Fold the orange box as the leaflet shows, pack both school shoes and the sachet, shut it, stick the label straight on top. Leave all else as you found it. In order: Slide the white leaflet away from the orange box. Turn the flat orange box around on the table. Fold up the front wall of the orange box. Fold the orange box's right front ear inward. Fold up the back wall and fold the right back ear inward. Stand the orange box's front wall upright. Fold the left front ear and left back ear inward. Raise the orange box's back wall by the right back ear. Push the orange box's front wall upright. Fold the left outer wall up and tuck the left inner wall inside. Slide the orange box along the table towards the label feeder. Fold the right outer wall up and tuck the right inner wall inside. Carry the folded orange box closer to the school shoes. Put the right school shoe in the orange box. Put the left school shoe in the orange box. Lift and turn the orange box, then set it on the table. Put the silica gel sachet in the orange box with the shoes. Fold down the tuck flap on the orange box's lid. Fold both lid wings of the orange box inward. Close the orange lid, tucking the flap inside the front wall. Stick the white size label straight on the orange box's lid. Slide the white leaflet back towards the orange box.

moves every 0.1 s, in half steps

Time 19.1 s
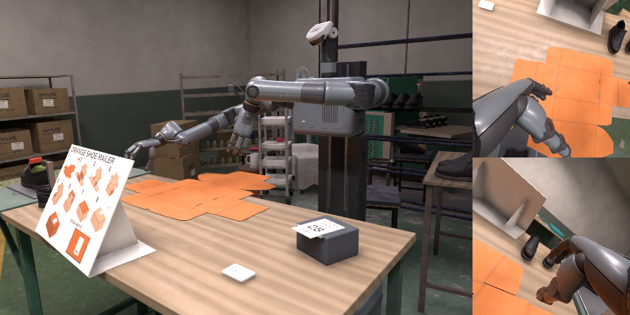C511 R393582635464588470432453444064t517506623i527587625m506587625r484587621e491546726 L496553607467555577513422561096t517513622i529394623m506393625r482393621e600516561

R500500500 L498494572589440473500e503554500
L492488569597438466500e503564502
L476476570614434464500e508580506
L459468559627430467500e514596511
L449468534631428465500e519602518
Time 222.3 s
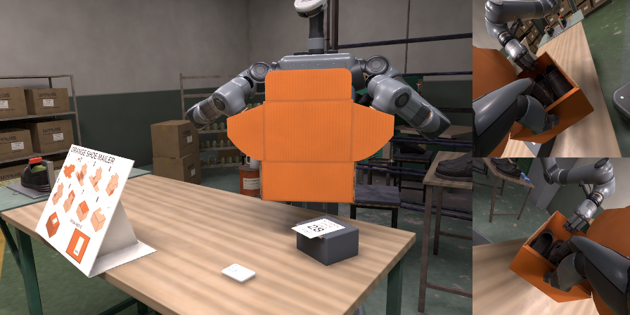C511 R515560529501600501598499480004t517536623i524556625m506557625r487556621e464532612 L576562516499600500598501478004t517464623i524444625m506444625r487443621e660542565

B498500414
B498500416
B499500418
B499500420
B499500421
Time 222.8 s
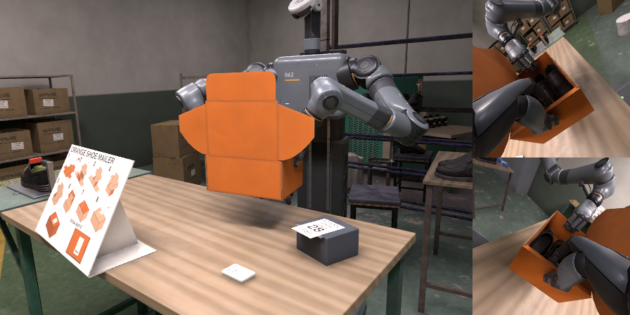C511 R483559556501600500587499451004t517536623i524556625m506557625r487556621e459532651 L536561525499600500586501449004t517464623i524444625m506444625r487443621e632542545

B499500424
R499498502 B499500427
B499500431
B499500434
B499500438
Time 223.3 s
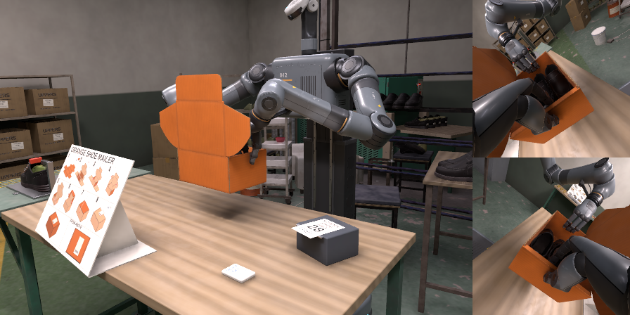C511 R462560587501600500570499429004t517536623i524556625m506557625r487556621e465532684 L505561542499600500570501428004t517464623i524444625m506444625r487443621e603542536

B499500442
B499500446
L502500497 B499500450
L504500495 B499500455
R500498500 B500500460
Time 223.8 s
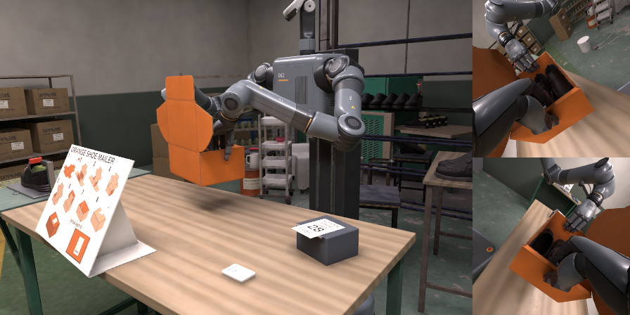C511 R453560612501600500555499416004t517536623i524556625m506557625r487556621e476532707 L486561560499600500554501416004t517464623i524444625m506444625r487443621e581542534

Lt504476490m500514492 B500500465
B500500469
B499500474
B499500479
B500500485
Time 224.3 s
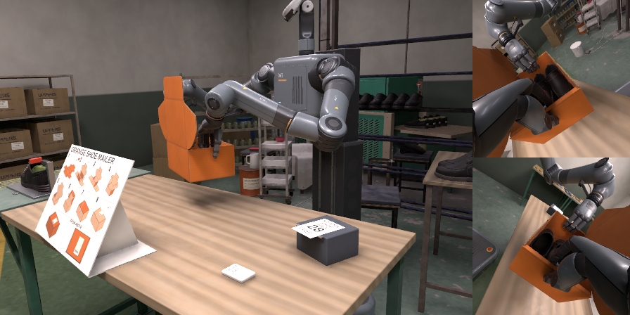C511 R450560627501600500545499411004t517536623i524556625m506557625r487556621e483532719 L477561571499600500544501410004t517464623i524444625m506444625r487443621e568542535

R500498500 L504500495 B500500490
R498498499 B500500495
L502500494
hold
L502500497498498499500
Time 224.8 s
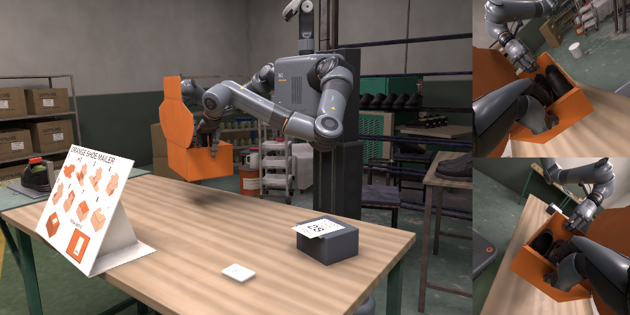C511 R450559629501600500543499410004t517536623i524556625m506557625r487556621e484532720 L476561573499600501542501409004t517464623i524444625m506444625r487444621e566542536

hold
hold
R504544485500500500500 L503544487500500500500
R506588472 L504588472
R506600469 L505602468
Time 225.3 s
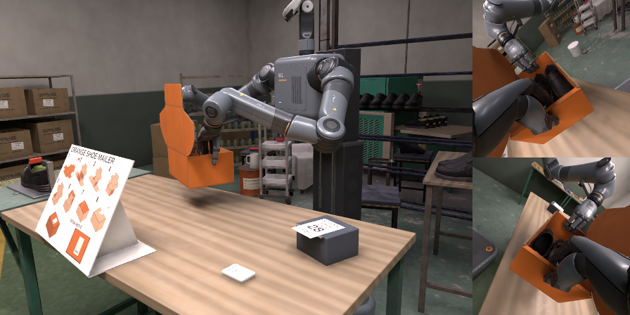C511 R450569626501600500544499410004t517535624i524556625m506556625r487555621e485535718 L477571570500600500542500409004t517465623i524445625m506444624r487444621e569544536

R504584472i498480490r500495498 L504586472
R505568481 L504568482
R504554488 L503554490
R503544492 L502542494
R502532497 L502532497
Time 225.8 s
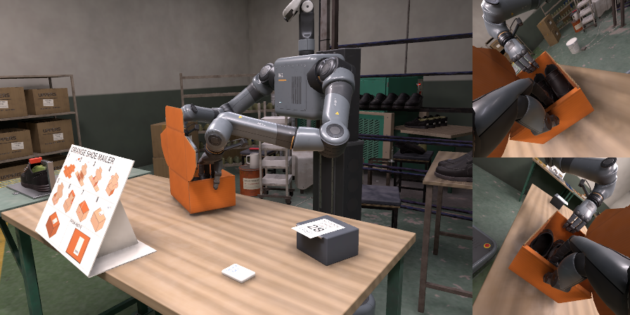C511 R451587621501600500544499410004t517535624i524555625m506556625r487555621e487541714 L477589565500600500542500409004t517465623i524445625m506445624r487444621e572548539

R503516500 L501516498
hold
R501500498
L501502498
Rt503520493i499485493m500496498r500497499 Lt503480493i499510496m500510495r500503499
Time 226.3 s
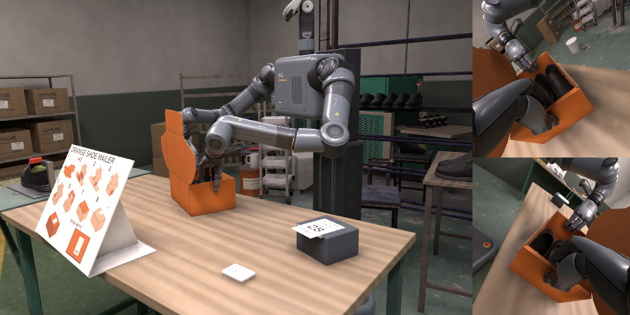C511 R451589621501600500543499410004t517535624i524555625m506556625r487555621e488542713 L477591565500600500542500409004t517465623i524445624m506445624r487444621e573548539

R504500505t501507498i500495498m500499499r500499500 L502502501t501493498i500503499m500503498r500501500
R507498513t500499500i500501500m500501500r500501500 L499500504t500501500i500499500m500499500r500499500
R508498516t500499500i500501500m500501500r500501500 L499498507t500501500i500499500m500499500r500499500
R506490515t500498500i500501500m500501500r500502499 L502488507t500502500i500498500m500499500r500498500
R504462511t500498500i500501500m500502500r500502500 L504460505t500502500i500498500m500498500r500498500
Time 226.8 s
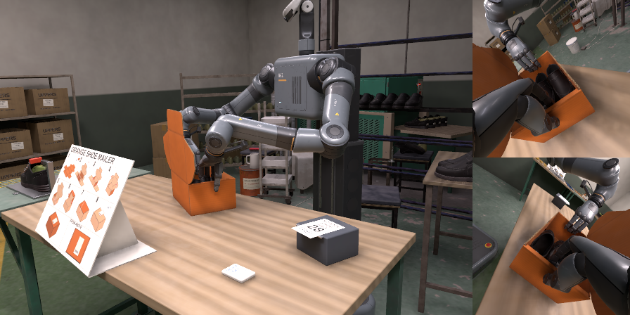C511 R453588624501600500544499410009t517533624i525559625m506559625r486558621e489542716 L478589566500600500542500409009t516468624i524442625m506442625r486441621e573548539

R505434506t500495499i500505499m500506499r500504500 L506430502t500505500i501494500m500494500r500496499
R512420507500502500500t500490500i501511499m500509499r499512500 L514420505500498500500t500509500i501488500m500491500r499491499
R517428511i501512499m500511500 L518428506500496500500m500489500r499491500
R512456507i501507500m500507500 L514456505500496500500m500493500r499493501
Rt500498500i500501500m500503500
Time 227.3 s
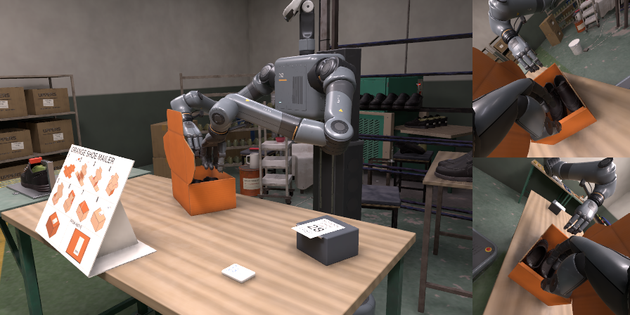C511 R456571626501600499543499410031t517523624i526571624m506570624r485570621e488537720 L481573568499600500545500410030t516476624i526430625m506430625r485431621e574545535

hold
Lr500499500
R500500500
hold
L502498501
